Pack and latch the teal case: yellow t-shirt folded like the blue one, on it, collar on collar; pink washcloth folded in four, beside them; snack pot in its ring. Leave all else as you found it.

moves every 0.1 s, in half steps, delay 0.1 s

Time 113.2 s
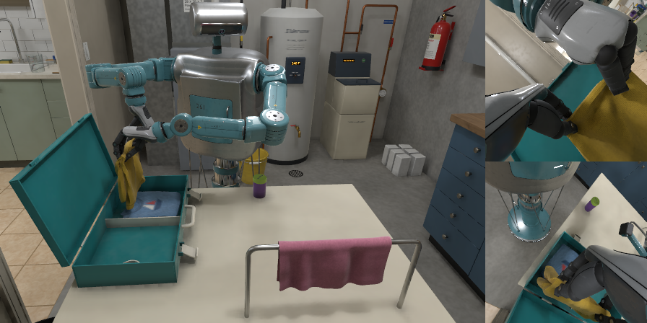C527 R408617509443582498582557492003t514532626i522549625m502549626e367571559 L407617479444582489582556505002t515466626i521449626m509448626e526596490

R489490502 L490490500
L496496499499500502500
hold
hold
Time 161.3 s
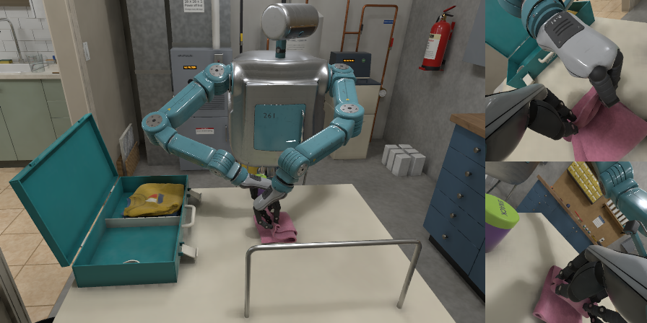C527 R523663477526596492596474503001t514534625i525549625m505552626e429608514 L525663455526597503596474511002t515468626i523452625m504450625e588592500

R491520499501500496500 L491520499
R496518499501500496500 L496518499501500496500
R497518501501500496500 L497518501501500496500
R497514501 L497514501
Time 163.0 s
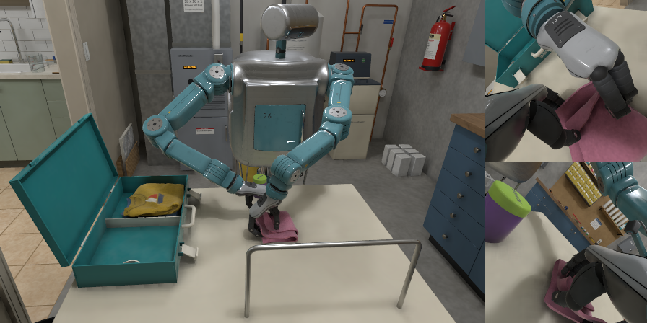C527 R522668477531595492595470503036t515521624i521572625m504571625e428612517 L524668455531595504594469512036t515479624i521427625m504428625e579596502

hold
L498500499499500502500
R498500499499500504500t500505500i500498500m500498500 L498498499499500504500
R497498501499500509500t500510499i500495499m500497499e501484488 L500498500500500507500
R497498501500500510500t500512498i500493499m500496499 L499500502499500509500
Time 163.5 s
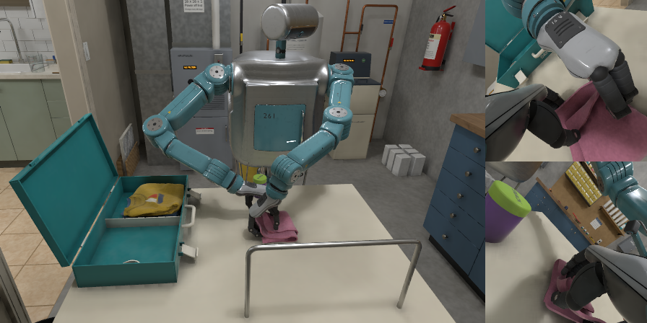C527 R522668477530595492596471503036t516521624i521571625m504571625e429611517 L523668455530595503595470512035t515478624i521429625m504429625e580596502

R497496501499500512500t500508499i500495499 L497500501499500512500
R496496499499500512500t500502500i500498500 L496498499498500513500
R494498498500500514500m500499500 L496498499498500513500
R491498499500500514500t500497501i500501501 L493500500498500513500
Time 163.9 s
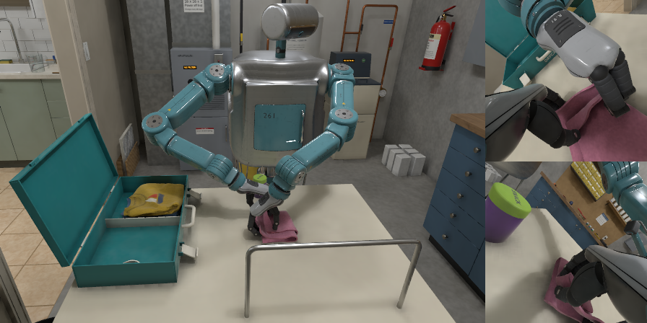C527 R520668477522597492598479503020t516531623i521565624m504567625e429608514 L522668455522598503597478512035t515478624i521429625m504429625e585597502

R490496500499500516500 L490500500498500513500
R488496499500500517500m500499500 L490498500500500514500
R487496498500500517500 L488498499499500516500
R486498500500500517500 L488498499499500516500
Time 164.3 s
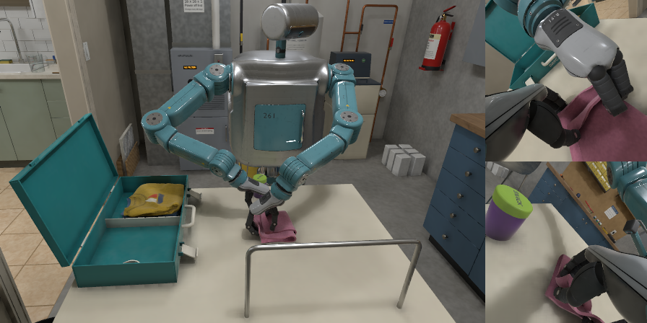C527 R518667477510599492599490503023t515529624i521566625m504567625e429605512 L520668455512599501599488512035t515478624i521428625m504429625e588599502

R482498498499500519500t500499500m500499501 L486498500499500516500
R478500497499500519500 L483500500498500518500
R473498496499500519500 L479500498498500518500
R471498497499500519500 L478498497497500515500
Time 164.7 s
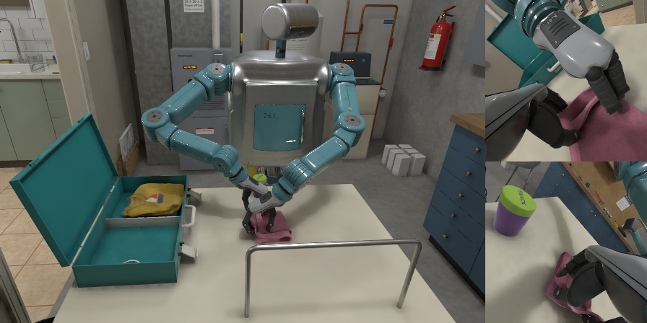C527 R513667476496600491600504503023t515528624i521566625m504566625e430603510 L517667455500600500599500512035t515478624i521428625m504429625e591603503

R470494499499500516500 L474498499497500515500
R470486501501500513500 L472498498499500516500
R473478501 L475494498498500513500
R476472500501500503500e486476503 L477482499499500509500
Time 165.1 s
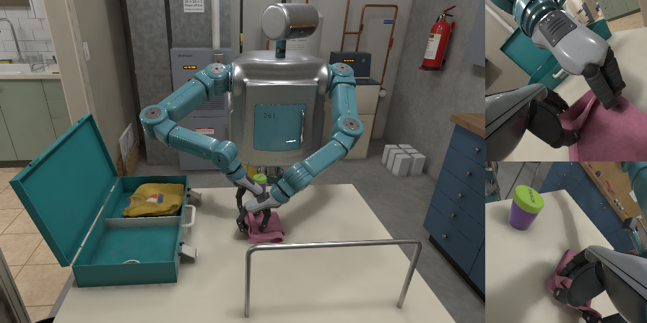C527 R507665476485598491599516503023t515528624i521566625m504565626e429600510 L511667454488599499599512512035t515478624i521428625m504429625e589606504

R479472503t500498501i500502500m500503500 L482476498500500507500
R482472505t500495501i500505500m500506500 L491474499
R484474509t500495500 L500476500
R486474510 L506476502e518482491
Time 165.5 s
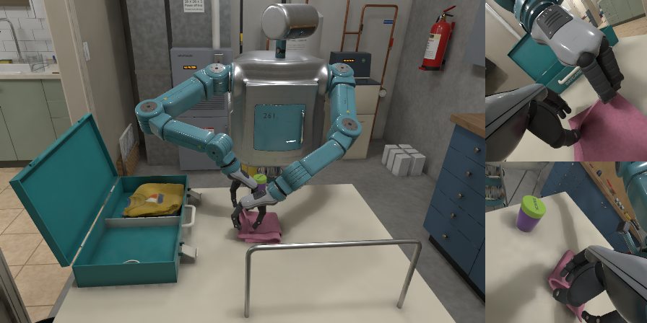C527 R501659477484598491599517503030t515525625i521569625m504569626e424595512 L507662454483598498598518512035t515478624i521428625m504429625e589605504

R488474511 L509476501
R490474510 L510476500
R493476510 L512478501
R496478509 L513478502
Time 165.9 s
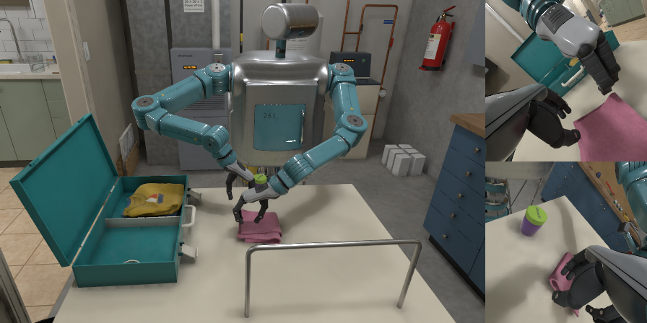C527 R499654479484598491599517503034t515523624i521571625m504571626e422592514 L508657454483598498598517512035t515478624i521428625m504429625e592602502

R497484508 L513484502
hold
hold
R500500500
